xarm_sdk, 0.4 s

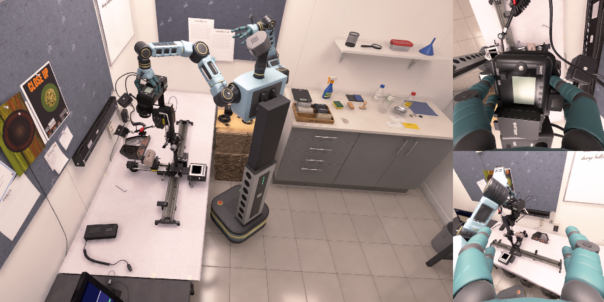R 341 -60 854, 24 91 -34, 96 -28 -7, 112, tips 19 -66 131, 19 66 131, -19 66 131, -19 -66 131. L 326 570 682, 4 0 -100, 77 63 3, 82, tips 19 38 131, 19 -60 131, -19 -61 132, -19 63 131. Base. Camera -905 1072 1461, 54 -49 -68, -62 -78 8
right.set_servo_cartesian([340.8, -59.7, 854.3, -169.2, -69.6, 63.7])
right.set_gripper_position(850)
right.move_thumb(18.6, -65.9, 131.2)
right.move_index(18.6, 65.7, 131.2)
right.move_middle(-18.6, 65.7, 131.2)
right.move_ring(-18.6, -65.7, 131.2)
left.set_servo_cartesian([326.5, 570.2, 681.7, 178.0, 1.5, 129.1])
left.set_gripper_position(625)
left.move_thumb(18.8, 38.1, 131.1)
left.move_index(18.6, -60.3, 131.2)
left.move_middle(-18.6, -60.6, 131.6)
left.move_ring(-18.6, 62.9, 130.6)
base.move(0.0, 0.0, 0.0)

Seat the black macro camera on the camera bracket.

right.set_servo_cartesian([340.2, -60.5, 854.5, -169.3, -69.6, 63.8])
left.set_servo_cartesian([339.9, 581.0, 658.8, 184.7, 1.8, 129.3])
left.set_gripper_position(514)
left.move_thumb(18.6, 2.7, 120.3)
left.move_index(18.6, 13.7, 115.5)
left.move_middle(-18.6, 13.2, 116.8)
left.move_ring(-18.6, -12.3, 117.7)
